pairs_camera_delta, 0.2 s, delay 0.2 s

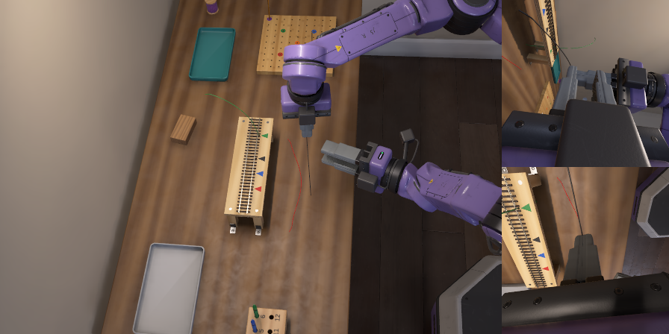R 116 -80 1356, 9 52 85, 100 -6 -7, 0. L 158 -28 1305, -88 -32 36, -13 -57 -81, 24. Camera 1281, -9 -51 -85

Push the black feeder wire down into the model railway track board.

R: position x=-22 y=-25 z=-8 rotation rx=+0.0 ry=-0.6 rz=-0.9 grip=+1 | L: position x=-57 y=-36 z=+29 rotation rx=+4.1 ry=-3.3 rz=-1.3
